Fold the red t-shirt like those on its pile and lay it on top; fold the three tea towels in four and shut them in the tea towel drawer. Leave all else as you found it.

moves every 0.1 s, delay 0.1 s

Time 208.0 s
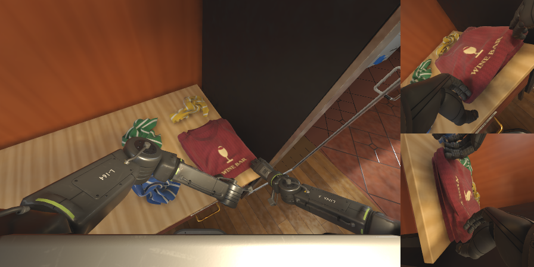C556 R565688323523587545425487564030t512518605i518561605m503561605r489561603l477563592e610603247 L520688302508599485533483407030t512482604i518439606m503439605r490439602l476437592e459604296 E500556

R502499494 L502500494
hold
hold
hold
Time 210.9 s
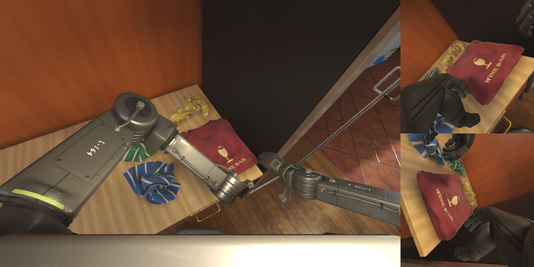C556 R566665318520593532431491572042t513512605i518567605m503567605r489567602l476569592e621584250 L514665302507599486525485404042t513488604i518433606m503433605r489433602l477431592e459580309 E500556

R498470496494505504500 L472471508503506501500
R497470496494505504500t500499500i500501500r500501500l500501500 L469471509503505501500t500501500r500499500l500499500
R497470496494506504500 L466470510503505501500
R497470496495506505500i500501500m500501500l500501500 L464470511503505501500i500499500m500499500r500499500
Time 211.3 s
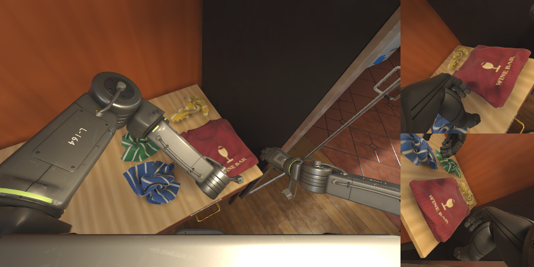C556 R565655317517595525436492576044t513511605i518567605m503568605r489568602l477570592e623577249 L505655305505599489519489403044t513489604i518433606m503432605r489432602l477430592e452569313 E500556

R497470496495506505500 L461470512502506501500e463464503
R497470496495505505500t500499500r500501500 L458471513502506501500t500501500r500499500l500499500
R497470496495505505500 L455471514503506501500
R496470496495505504500i500501500m500501500r500501500l500501500 L453471514503505501500t500501500i499499500m500499500
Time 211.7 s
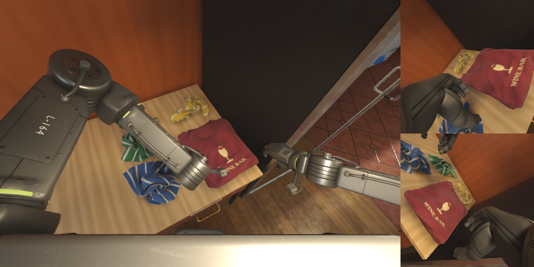C556 R564646316513597518441493580045t513510605i518568605m503568605r489569602l477571592e625571248 L493646309504600492513491401045t513490604i518432605m503432605r489431602l477429592e440559314 E500556

R496470496494505504500 L450470515503505501500e448462487
R496469497494505504500t500499500i500501500r500501500 L448470516503505501500t500501500i500499500r500499500e445461481
R496469497494505505500 L445470517503505501500
R495470496495505505500t500499500i500501500m500501500 L443470517502505501500t500501500i500499500m500499500l500499500e429474463
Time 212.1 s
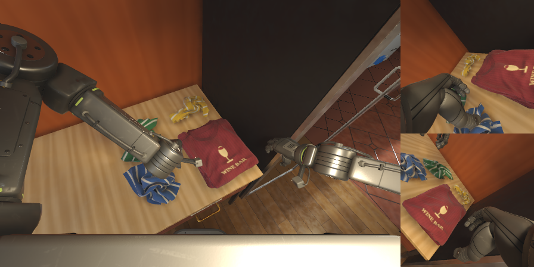C556 R564636315510599512446495584047t513510605i518569605m503569605r489570602l477572592e626566247 L478637315502600495507495400047t513490604i518431605m503431605r489430602l477429592e423547311 E500556

R495470497495505505500 L443470518502505501500e419489452
R495471496495505504500t500499500r500501500l500501500 L443472518503505501500t500501500i500499500r500499500e417502443
R495473497495505504500 L445474517503505501500e425510438
R496476497496504503500 L449477516503504500500e437513438
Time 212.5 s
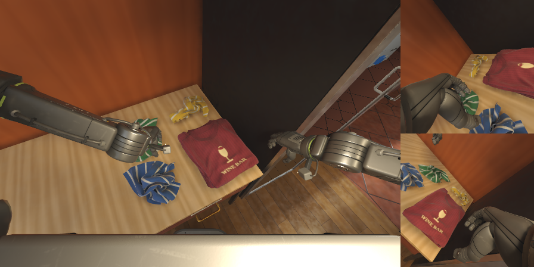C556 R562627314505600506451498587048t513509605i518570605m503570605r489570602l477572592e627561246 L460627321501600497501497400049t512491604i518430605m503430605r489430602l476428592e399541297 E500556

R497479498497504503500 L454480514502504500500e450518441
R498482498497503502500i500501500 L460482512502503501500e461519448
R498486498497502502500 L467486510502503501500e473518458
R498488498498502502500 L473488508e480516466
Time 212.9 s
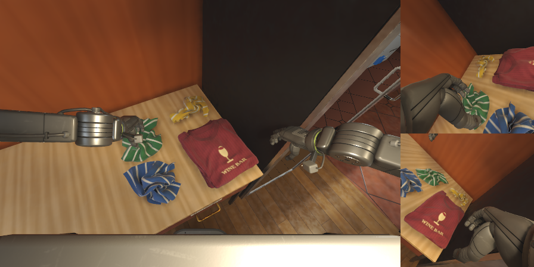C556 R561621313502600501455500589049t513508605i518570605m503570605r489571602l477573592e628559245 L446621326501600499497499400049t512492604i518430605m503430605r489429602l476428592e381546278 E500556

R499492499 L480492506e487512476
R499494499499501501500 L486494503e492508484
Le495504491
L496498500
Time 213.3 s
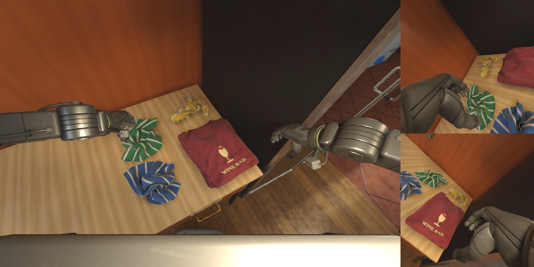C556 R561618313500600500456500590049t513508605i518570605m503570605r489571602l477573592e628558245 L440618328501600500496500400049t512492604i518430605m503430605r489429602l476428592e376550269 E500556

hold
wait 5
R501500498
hold
hold
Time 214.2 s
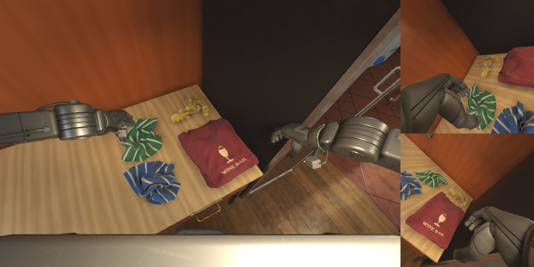C556 R561618313500600499456501590049t513508605i518570605m503570605r489571602l477573592e628558245 L439618328501600500496500400049t512492604i518430605m503430605r489429602l476428592e375551268 E500556

hold
hold
B503503501
B509509501
